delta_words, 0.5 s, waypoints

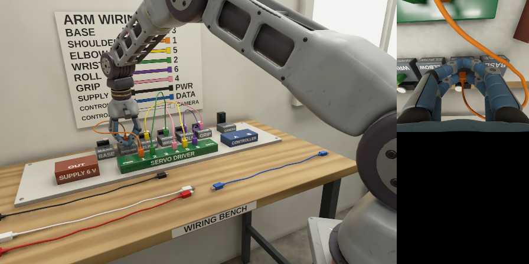R -250 315 830, -6 99 12, -90 0 -43, 0, tips 18 -4 145, 18 5 145, -18 12 145, -18 -13 145. Camera 376, -1 34 94, 100 4 0

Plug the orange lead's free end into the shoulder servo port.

R right 1 down 15 near 1 tipnear 1t500525483i500463471m500462475r500539474
